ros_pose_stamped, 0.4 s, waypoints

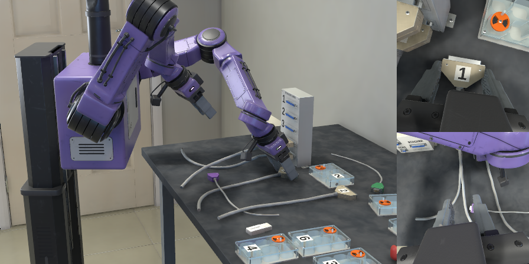R 331 67 202, 57 30 -77, 46 -89 0, 34. L 560 74 19, 46 22 -86, 43 -90 0, 69. Base. Camera 367 -1638 690, -3 95 -31, 100 3 -1
right_pose: {position: {x: 0.3313, y: 0.0665, z: 0.2024}, orientation: {x: -0.913, y: -0.226, z: -0.331, w: 0.080}}
right_gripper: {position: 0.0339}
left_pose: {position: {x: 0.5598, y: 0.0738, z: 0.0193}, orientation: {x: -0.941, y: -0.213, z: -0.256, w: 0.058}}
left_gripper: {position: 0.0688}
base: {forward: 0.0000, left: 0.0000, turn_left: 0.000}

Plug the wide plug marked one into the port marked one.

right_pose: {position: {x: 0.3311, y: 0.0665, z: 0.2022}, orientation: {x: -0.913, y: -0.226, z: -0.331, w: 0.080}}
left_pose: {position: {x: 0.5767, y: 0.0663, z: 0.0578}, orientation: {x: -0.910, y: -0.195, z: -0.357, w: 0.077}}
left_gripper: {position: 0.0588}
